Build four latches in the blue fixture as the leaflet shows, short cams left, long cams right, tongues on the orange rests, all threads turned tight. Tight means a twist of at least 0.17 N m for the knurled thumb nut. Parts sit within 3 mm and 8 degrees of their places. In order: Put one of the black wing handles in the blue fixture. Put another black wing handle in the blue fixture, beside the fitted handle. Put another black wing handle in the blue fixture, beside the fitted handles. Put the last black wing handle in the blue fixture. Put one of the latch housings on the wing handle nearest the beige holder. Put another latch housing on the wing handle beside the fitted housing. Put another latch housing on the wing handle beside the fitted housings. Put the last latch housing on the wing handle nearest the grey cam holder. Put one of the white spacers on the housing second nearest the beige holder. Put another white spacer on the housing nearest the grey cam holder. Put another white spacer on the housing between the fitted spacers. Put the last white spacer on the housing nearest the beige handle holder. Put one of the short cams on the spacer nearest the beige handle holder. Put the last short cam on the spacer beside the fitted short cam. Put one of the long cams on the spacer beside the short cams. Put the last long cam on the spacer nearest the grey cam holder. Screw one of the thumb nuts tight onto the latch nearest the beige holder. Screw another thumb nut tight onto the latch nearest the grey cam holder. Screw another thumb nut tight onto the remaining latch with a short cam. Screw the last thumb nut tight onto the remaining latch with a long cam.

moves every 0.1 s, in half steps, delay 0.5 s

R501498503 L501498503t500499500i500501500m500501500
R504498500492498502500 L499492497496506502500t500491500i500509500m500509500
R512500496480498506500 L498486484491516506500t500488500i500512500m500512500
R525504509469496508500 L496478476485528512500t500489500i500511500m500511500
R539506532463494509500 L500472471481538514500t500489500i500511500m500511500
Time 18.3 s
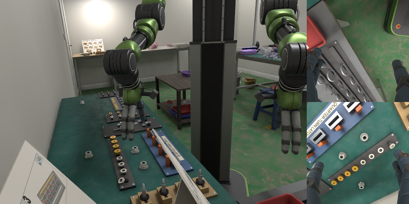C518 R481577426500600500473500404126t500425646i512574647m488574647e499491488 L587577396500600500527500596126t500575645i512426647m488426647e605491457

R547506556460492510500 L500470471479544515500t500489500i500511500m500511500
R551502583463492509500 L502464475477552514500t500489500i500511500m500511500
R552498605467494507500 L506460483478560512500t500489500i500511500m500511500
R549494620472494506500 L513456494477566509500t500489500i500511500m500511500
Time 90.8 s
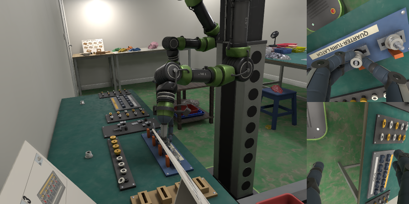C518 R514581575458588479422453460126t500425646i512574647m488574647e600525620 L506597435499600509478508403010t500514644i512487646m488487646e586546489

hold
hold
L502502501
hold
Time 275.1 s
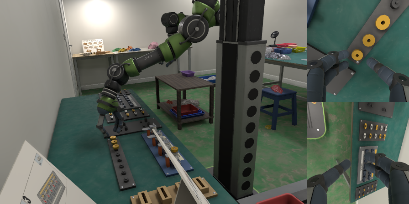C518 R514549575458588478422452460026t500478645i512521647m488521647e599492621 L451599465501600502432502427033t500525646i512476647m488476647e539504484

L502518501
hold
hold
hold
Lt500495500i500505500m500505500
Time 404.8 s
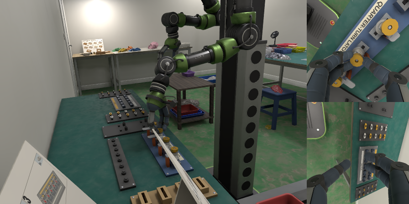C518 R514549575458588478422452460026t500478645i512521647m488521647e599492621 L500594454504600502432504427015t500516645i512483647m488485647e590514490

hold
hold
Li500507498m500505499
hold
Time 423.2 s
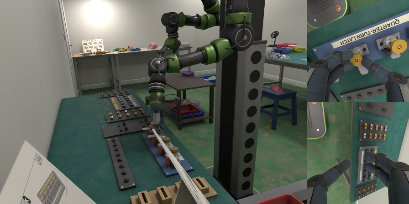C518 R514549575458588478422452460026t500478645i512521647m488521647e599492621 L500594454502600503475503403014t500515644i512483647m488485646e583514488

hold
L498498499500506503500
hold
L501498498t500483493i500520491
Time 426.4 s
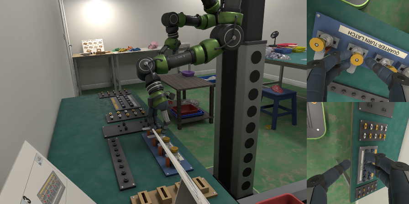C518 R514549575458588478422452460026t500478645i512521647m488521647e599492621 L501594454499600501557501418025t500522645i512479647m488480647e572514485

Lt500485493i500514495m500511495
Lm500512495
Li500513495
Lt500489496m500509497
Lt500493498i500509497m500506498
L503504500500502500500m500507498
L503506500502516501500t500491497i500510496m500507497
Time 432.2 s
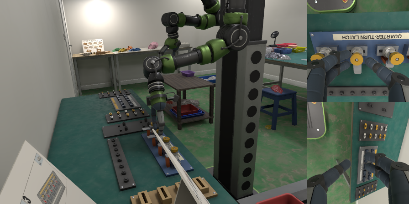C518 R514549575458588478422452460026t500478645i512521647m488521647e599492621 L501594453500600501519501402026t500522646i512479647m488479647e579514487

Lt500480491i500515494m500514494
Lt500485494i500512496m500511496
Lt500485494i500513495m500512495
Lt500492497i500508497m500508497
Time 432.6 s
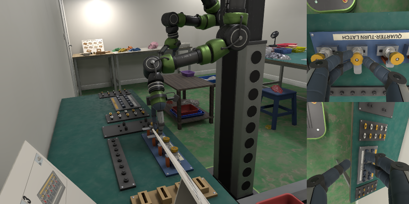C518 R514549575458588478422452460026t500478645i512521647m488521647e599492621 L501594454500600501519501402017t500518646i512483647m488484648e579514487

Li500509497
L500506500502504501500t500490496m500509497
L500506500502520501500t500489495i500510496m500509496
L500508500503542500500i500511496m500510496
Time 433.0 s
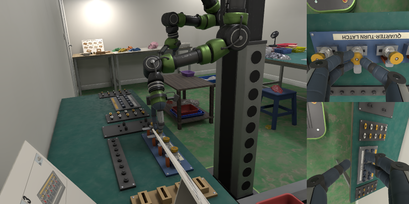C518 R514549575458588478422452460026t500478645i512521647m488521647e599492621 L500593453500600501519501402007t500510643i512486646m488488646e579514487

L500508500501566498500
L497508500500582500500t500487494i500512495m500512495
L499508502500590500500
L497508500502588501500t500486493i500513494m500513494
L499508502502570501500
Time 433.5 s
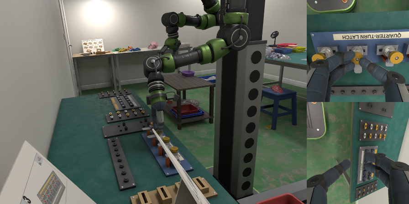C518 R514549575458588478422452460026t500478645i512521647m488521647e599492621 L500593453499600501516501401007t500511643i512486646m488488646e579514487

L500508500502550501500
L502508501500534500500
L502508501500526500500
L502508501500524500500
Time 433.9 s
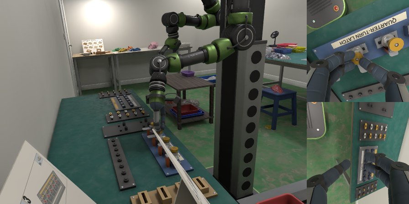C518 R514549575458588478422452460026t500478645i512521647m488521647e599492621 L500593454501600502475502403007t500511643i512486646m488487646e585514488

L503508500500522500500
L503508500500516500500
L503508500500510500500
hold
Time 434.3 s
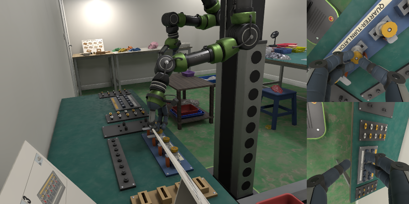C518 R514549575458588478422452460026t500478645i512521647m488521647e599492621 L500593454501600502445502417007t500510642i512484646m488488646e589514490

hold
hold
L503508500501520498500
L503508500501540498500
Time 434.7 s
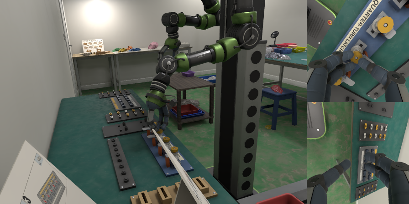C518 R514549575458588478422452460026t500478645i512521647m488521647e599492621 L500593454501600501435501424006t500509642i512484646m488489646e590514490

L503508500501556498500
L503508500500558500500
L504508498500542500500
L504508498500524500500
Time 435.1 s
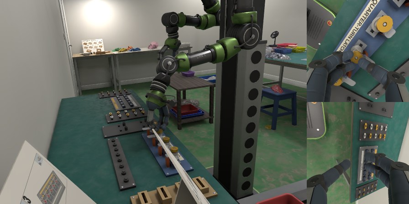C518 R514549575458588478422452460026t500478645i512521647m488521647e599492621 L500593454500600501434501425006t500509642i512484646m488489646e591514490

hold
hold
hold
hold
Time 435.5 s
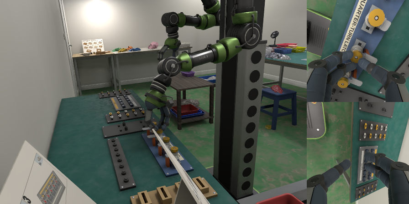C518 R514549575458588478422452460026t500478645i512521647m488521647e599492621 L499593454501600501417502444005t500509642i512483646m488491645e592514491

L501500498500500500500
hold
hold
hold
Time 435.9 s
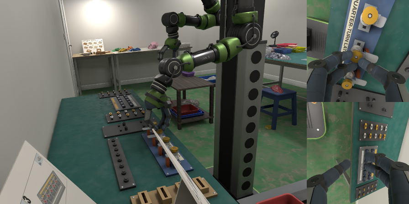C518 R514549575458588478422452460026t500478645i512521647m488521647e599492621 L499593454501600501412502452005t500509642i512483646m488492644e592514491

L500500500500500500500
hold
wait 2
Lm500508496
Lt500498499i500506498m500498500
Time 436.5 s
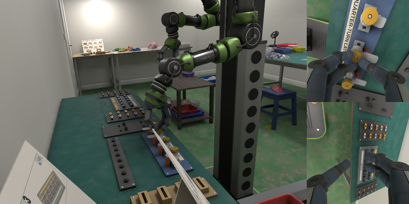C518 R514549575458588478422452460026t500478645i512521647m488521647e599492621 L499593454502600501413502451005t500509642i512483646m488492644e592514491

Lt500517503i500490501m500481502
Lt500527504i500480501m500475503
Lt500529503i500477501m500473502
Lt500518501i500485500
hold
Lt500502500
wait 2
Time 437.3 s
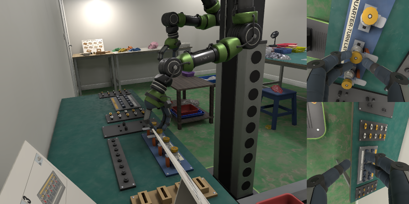C518 R514549575458588478422452460026t500478645i512521647m488521647e599492621 L499593454502600501413502451037t500527645i512472647m488475647e592514491

L501496498
L502484497500494500500
L503470492500480500500
L500452483500446500500
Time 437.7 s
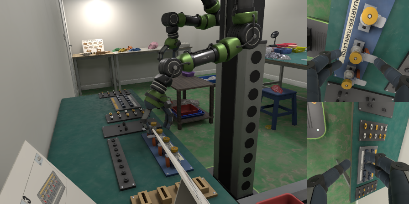C518 R514549575458588478422452460026t500478645i512521647m488521647e599492621 L499593454502600501413502451060t500539646i512462646m488462647e592514491

L497440473500412500500
L492430465497390500500
L489428460497382500500
L489430460496384499500
L490436466496392499500
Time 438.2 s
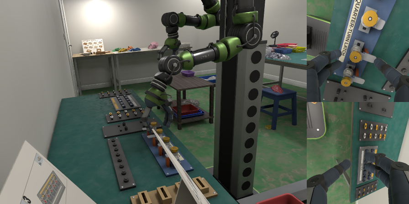C518 R514549575458588478422452460026t500478645i512521647m488521647e599492621 L500590453502600501416502446060t500539646i512462646m488462647e592514491

L492450473496416499500
L495464482498440499500
L499480492
L501490496501486498500
